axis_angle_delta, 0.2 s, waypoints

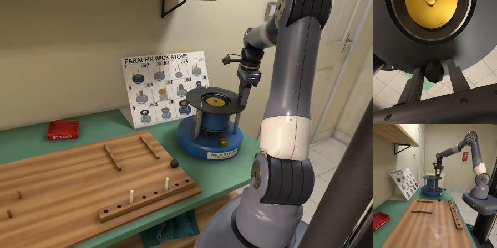R 360 -362 216, 0 0 -100, 70 -71 0, 40. Base. Camera -44 524 650, 51 -69 -51, -77 -64 10

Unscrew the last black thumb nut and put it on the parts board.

position: -0.1 0.0 -0.1; rotation: 0.00 0.00 -1.00 27.0
